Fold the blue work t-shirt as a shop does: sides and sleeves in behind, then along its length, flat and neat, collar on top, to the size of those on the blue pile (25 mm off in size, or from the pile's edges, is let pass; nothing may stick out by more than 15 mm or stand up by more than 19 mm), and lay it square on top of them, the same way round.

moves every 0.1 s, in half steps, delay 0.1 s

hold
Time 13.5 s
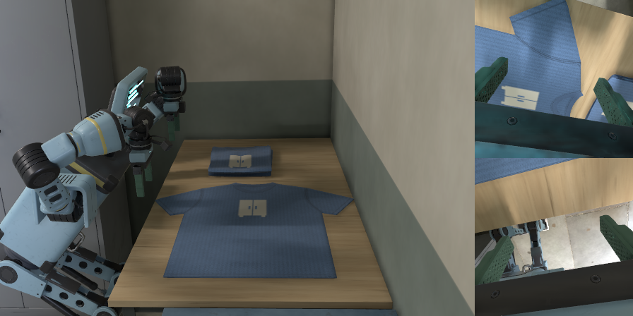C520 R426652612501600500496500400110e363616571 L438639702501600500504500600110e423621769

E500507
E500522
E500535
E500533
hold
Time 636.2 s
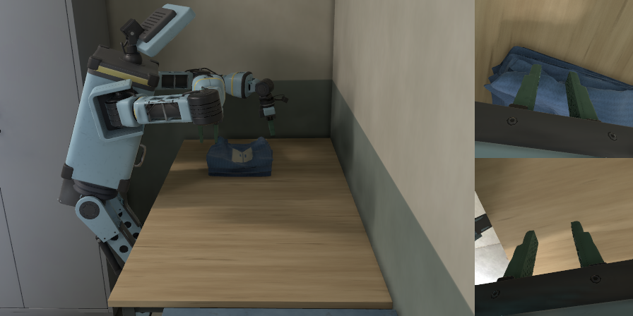C520 R469650715500600509600500495044e473595633 L535675816515599499504499400025e453616840

hold
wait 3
L478506501501502507504
L455512502501504513508e489496519
L453520503501504513500
L462524503502504510500
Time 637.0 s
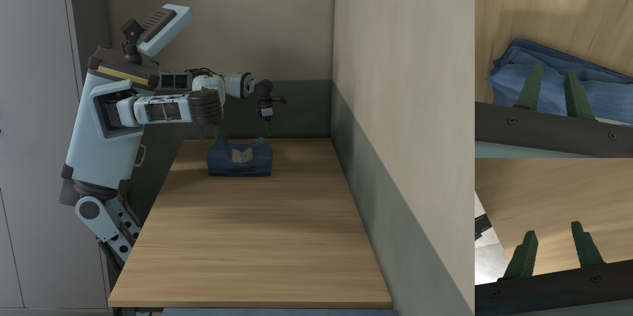C520 R469650715500600509600500495044e473595633 L531676816510600499502499400028e452616842

L474530500500504509500
L489530500499502506500
L500530500500500504500
L504528500500500504503
L506526501500500504503
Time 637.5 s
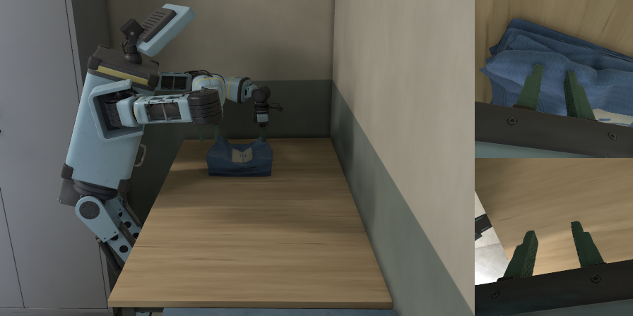C520 R469650715500600509600500495044e473595633 L525683817503600500500500400028e451619842

L507524499500500504497
L508520501
L507516499
L504510500
hold
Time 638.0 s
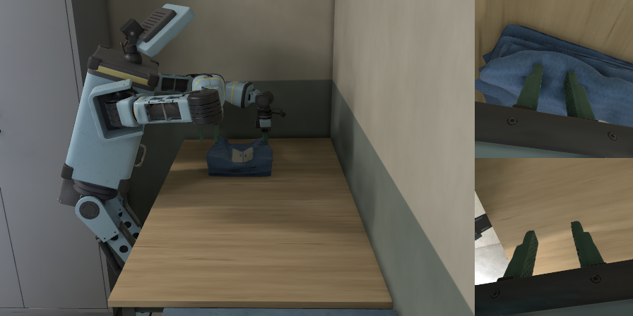C520 R469650715500600509600500495044e473595633 L527689816500600500500500400028e454622837

hold
L500502500500500500503
L499502502500500500503
L500502500500500500497
L500504500
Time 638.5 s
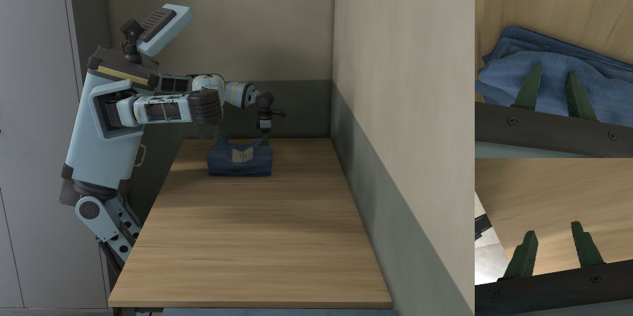C520 R469650715500600509600500495044e473595633 L527689817500600500500500400028e454622837

L502508501
L502510501
L502510501
L502510501
hold
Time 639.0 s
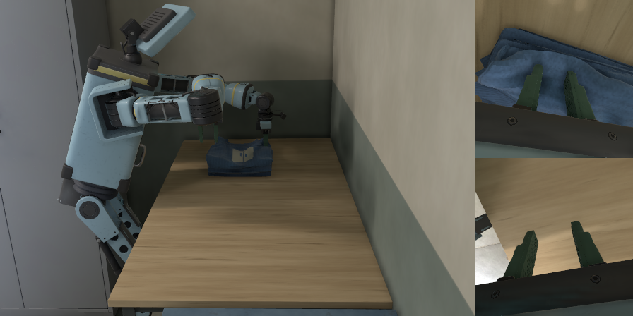C520 R469650715500600509600500495044e473595633 L528691817500600500500500400028e454623836

L502508501
hold
L502508501
L502508501
L502510501500500500503
L502510501500500500503
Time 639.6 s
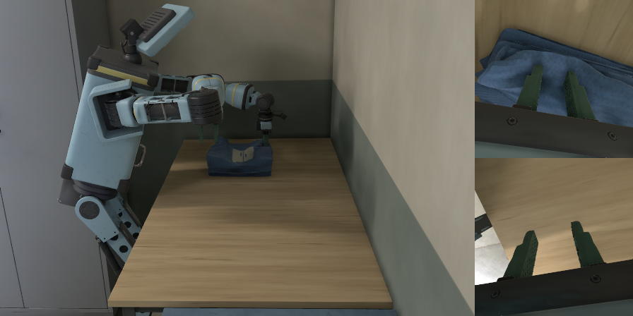C520 R469650715500600509600500495044e473595633 L528691816500600500500500400028e454623835

hold
L500508500500500500497
hold
hold
hold
hold
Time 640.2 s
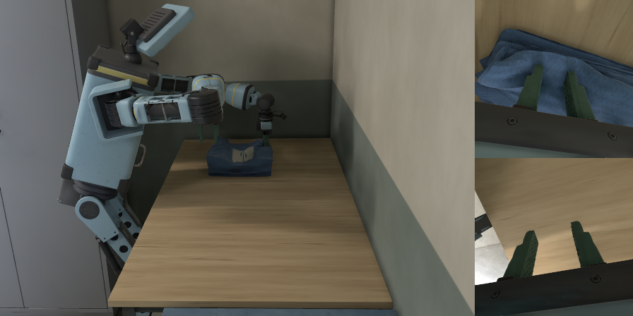C520 R469650715500600509600500495044e473595633 L528691816499600500500500400028e454623835

hold
L500508500500500500503
hold
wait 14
L502490501
L502478501499498497500
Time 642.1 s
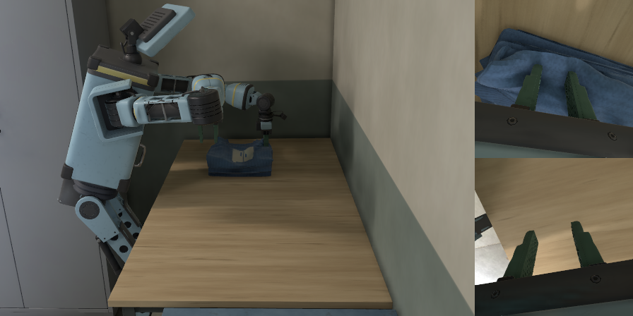C520 R469650715500600509600500495044e473595633 L528691816499600500500500400030e454623835

L505460498499498493497
L510446493500498491500
L517438477499498488500
L523442462499496487500
L525456454499496487500
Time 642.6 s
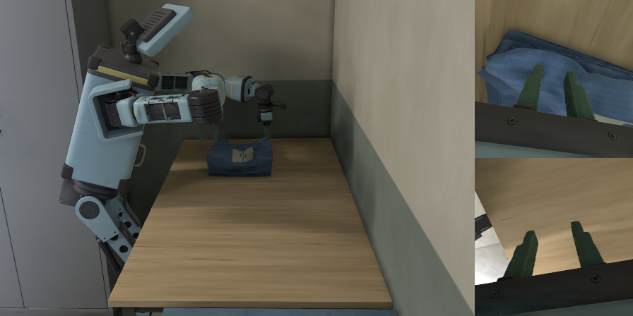C520 R469650715500600509600500495044e473595633 L530679813507600500502499400028e454618839

L521470452499496488500
L514486463499498493503
L509492474
L504498486
hold
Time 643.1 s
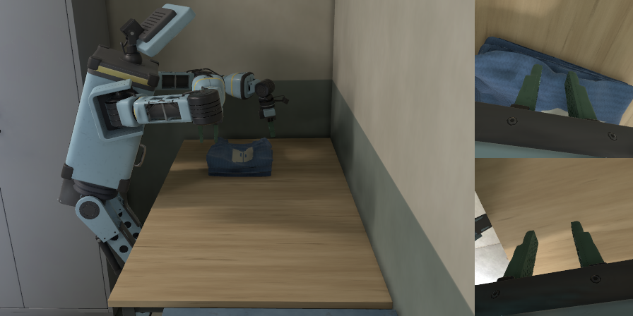C520 R469650715500600509600500495044e473595633 L535673803514599499504499400031e456616835

hold
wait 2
L479512482501502507500e502498496
L460524463500504515500e503504493
L454528456501504518500e506510487
L454530460501504518500
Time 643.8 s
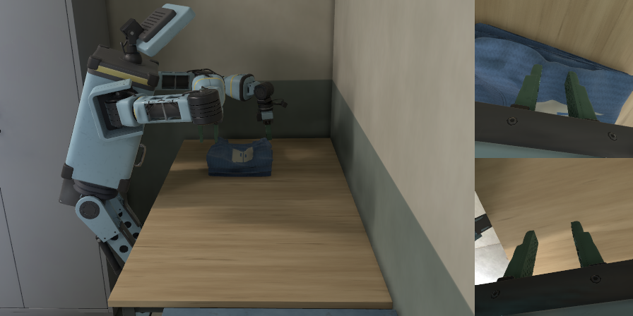C520 R469650715500600509600500495044e473595633 L529676798507600499502499400031e456616834

L472530475500502511500
L491538492
L500540500
L504536502
L504532500500500500497
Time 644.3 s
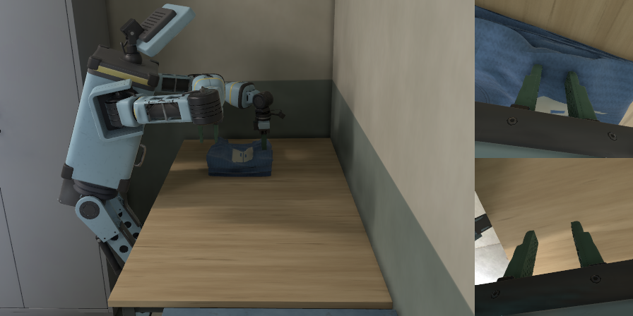C520 R469650715500600509600500495044e473595633 L524685794500600500501500400031e457621832

L504526500
L500518500
L500508500500500500496
L500502500500500500509
hold
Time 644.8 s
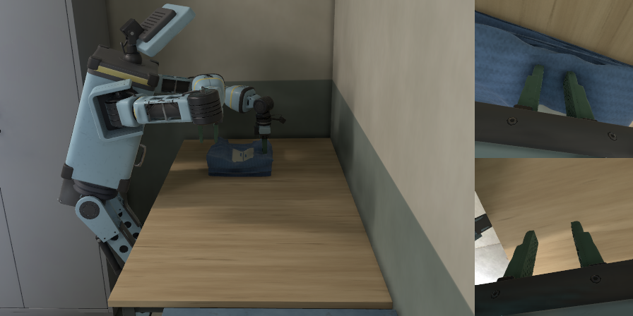C520 R469650715500600509600500495044e473595633 L525690794500600500501500400027e457624830

hold
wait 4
L502506501
L502508501
L500510500
L500510500
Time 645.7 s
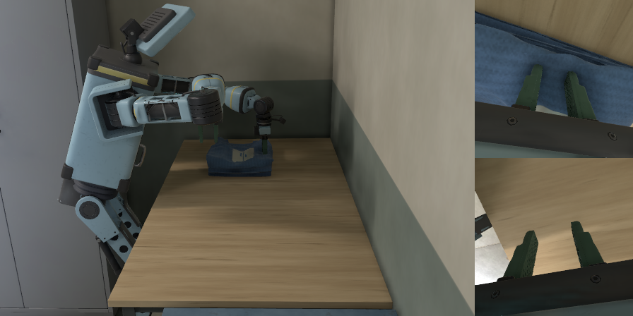C520 R469650715500600509600500495044e473595633 L525690794500600500501500400030e457624829

hold
hold
L500510500
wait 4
L502488501
L502472501
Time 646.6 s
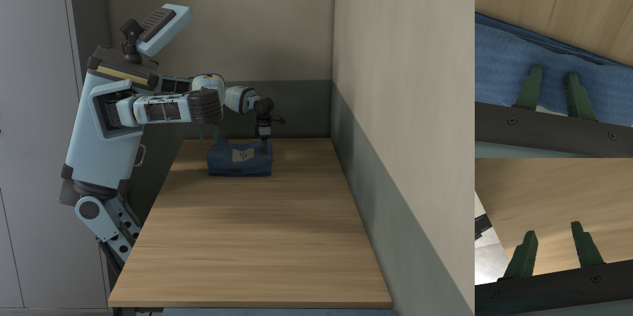C520 R469650715500600509600500495044e473595633 L525690794500600500501500400030e457624829

L503458499
L500452504500500500496
L499464532
L498486565502502501496
L500498581
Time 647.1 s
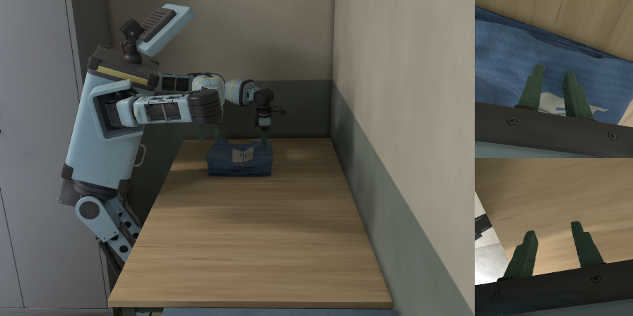C520 R469650715500600509600500495044e473595633 L525681799500600500501500400021e456620833

L501498581500500500495
L500498579e484490532
L500496579502500501496
L500496581
L498500574
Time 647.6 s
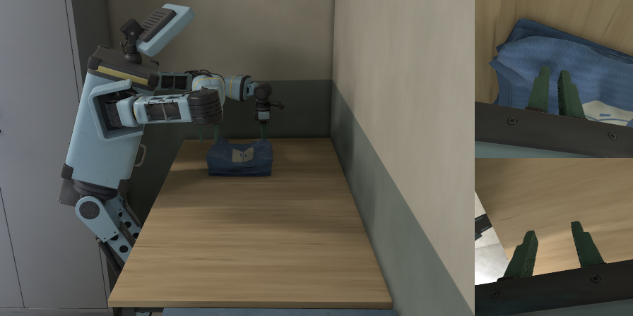C520 R469650715500600509600500495044e473595633 L525680820500600501500501400012e452618841

L500516546
L500530515
L503538499
L505536498
L504532500
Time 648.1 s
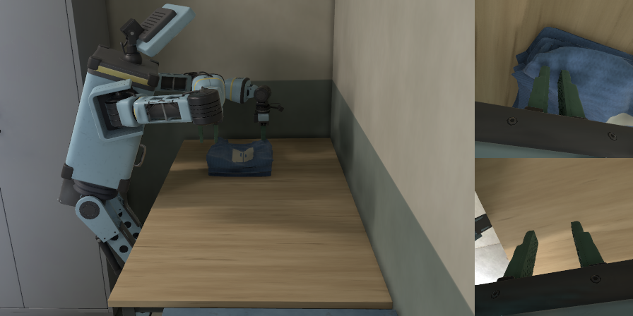C520 R469650715500600509600500495044e473595633 L526686828500600500500500400012e450621843

R500500500 L502528501
L502518501
hold
hold
hold
hold
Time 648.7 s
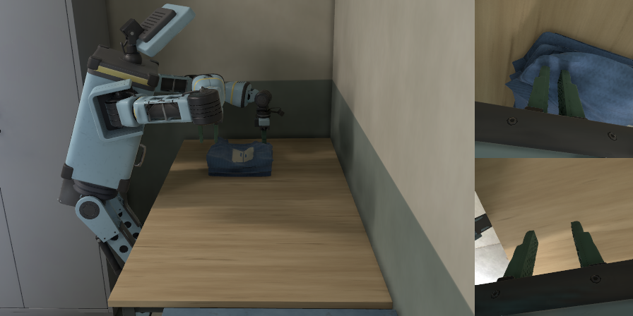C520 R469650715500600509600500495044e473595633 L526690829500600501500501400012e451623841

L501504498
L501508498
L500508500
L500508500
hold
L500510500
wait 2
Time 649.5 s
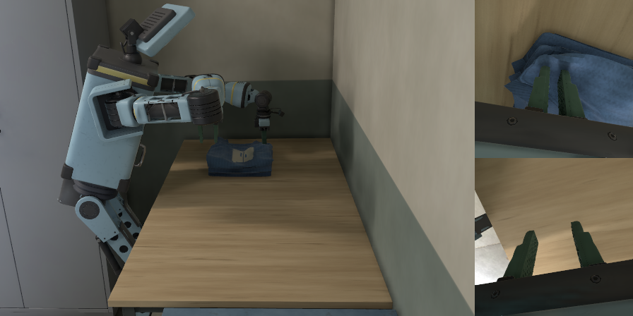C520 R469650715500600509600500495044e473595633 L526691828500600500500500400012e451624840

hold
L500510500
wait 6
L502488501
L502472501
L502456501
L502446495501500498529
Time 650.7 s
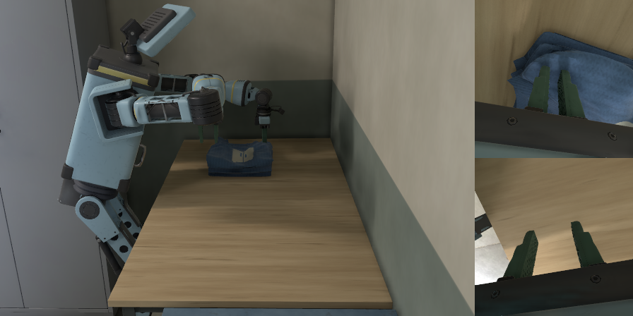C520 R469650715500600509600500495044e473595633 L527687828500600501500501400012e451623841

L511452465501500494500
L519468436500498491540
L526476422499496488540
L527476422499496488540
L526474422499498487540e518486475
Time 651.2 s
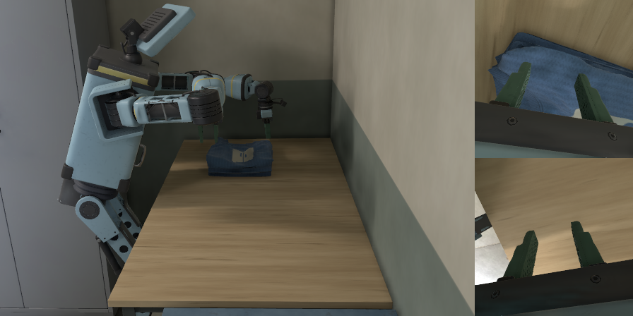C520 R469650715500600509600500495044e473595633 L531677815507600501502500400064e453619840

L523476427499498488529e516486474
L514486454499498493500e510492482
L506496485
hold
hold
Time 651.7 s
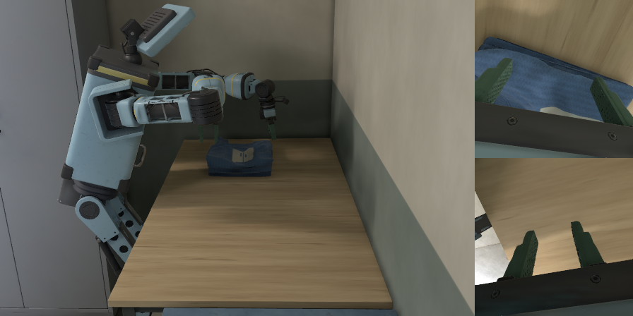C520 R469650715500600509600500495044e473595633 L535673803514599500504500400100e456616834

hold
B499496500
B498489500
B497481500
B496475500
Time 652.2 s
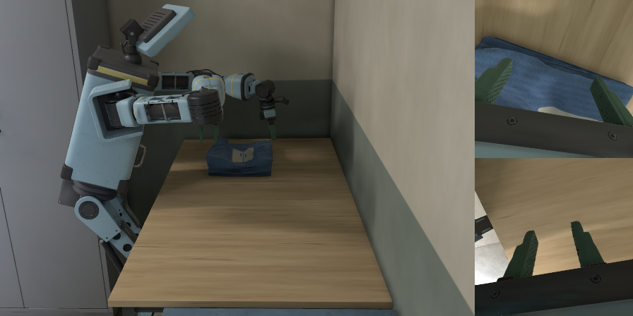C520 R469650713500600508600500495044e473595631 L535673801514599500504499400100e456616833

B495471500
B494469500
B494468500
B494469500
B495473500
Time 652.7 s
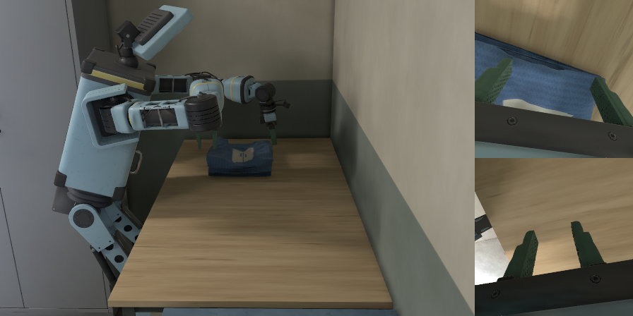C520 R469650696500600509600500495044e473595615 L534673784514599500503500400100e456616817

B496478500
B497485500
B498492500
hold
hold
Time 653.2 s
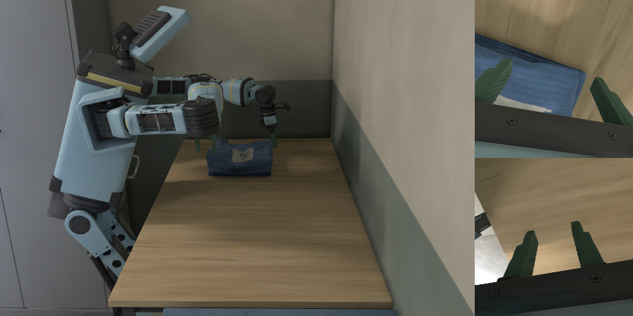C520 R468650686500600509600500495044e472595604 L534673774514599500503500400100e455616806

hold
hold
hold
L487496510499484502497
L476494520497470503495
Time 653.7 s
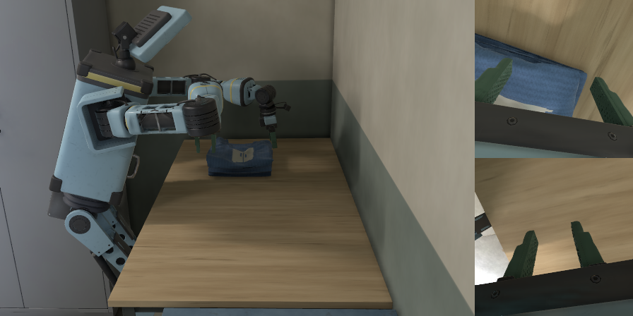C520 R468650687500600509600500495044e472595604 L533673775514599500505500400100e455616806

L472494525497464503500
L471494522497462503497
L473492521497462503500
L473492523498464504497
L471494522498464504500
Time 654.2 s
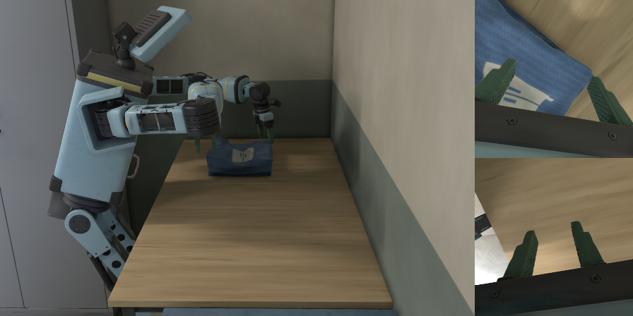C520 R468650687500600509600500495044e472595604 L526671781511599502539497408089e451616814

L471494522497464503497
L471494522497464503500
L471492522497464503500e482492525
L473492523497464503500
L473492523497462503495
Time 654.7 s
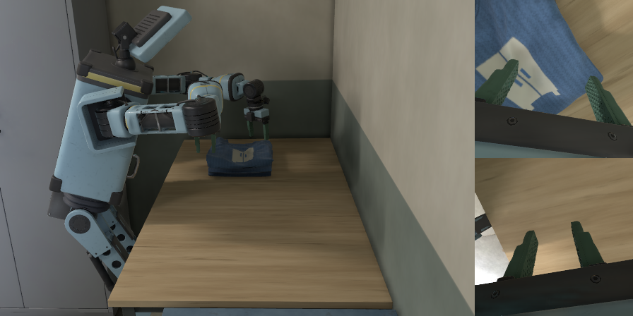C520 R468650687500600509600500495044e472595604 L518669787508600503567497426086e445616821

L471496522498462505500
L471494522498464505497
L471492522497464503500
L471492520497464503500
L473494523497464503500
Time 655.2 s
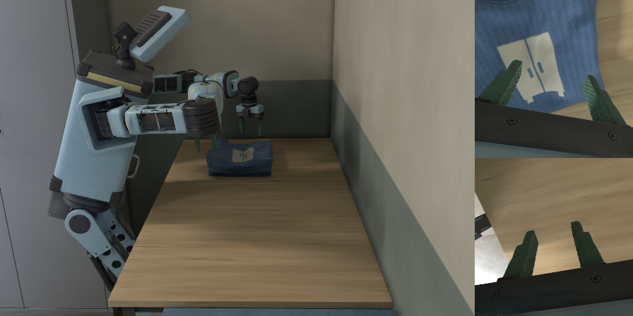C520 R468650687500600509600500495044e472595604 L510667793504600502589497454078e440615827

L473494523497464503495
L473492521498464504500e478492521
L471492520498464504497e478490521
L471492522497462503500
L471494522497464503500
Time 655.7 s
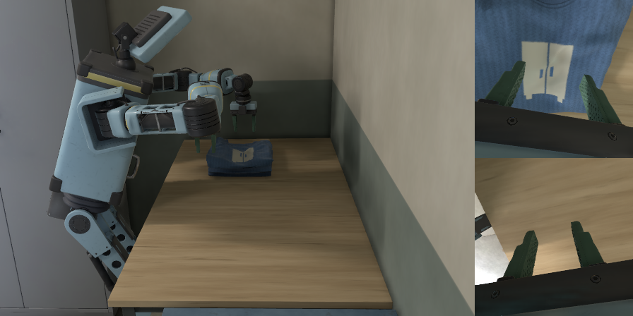C520 R468650687500600509600500495044e472595604 L503665799501600501599499487070e433614833

L471500520498464504500
L470506519501464503496
L470508519503464503500
L468506519503462503500
L468506519503464503500
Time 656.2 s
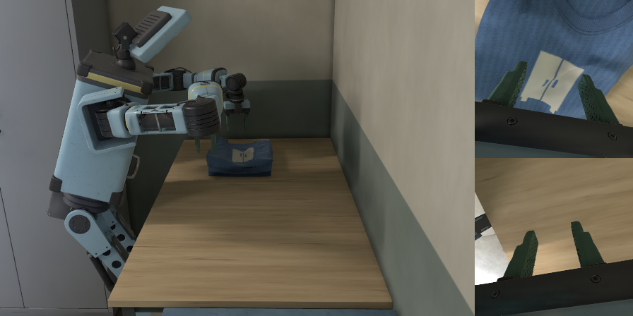C520 R468650687500600509600500495044e472595604 L494666805499600501598501522066e426615838

L470508519503464503497
L470508519503464503500
L468506519501464503500
L467506520501462503500
L468508519503462503496e475492513
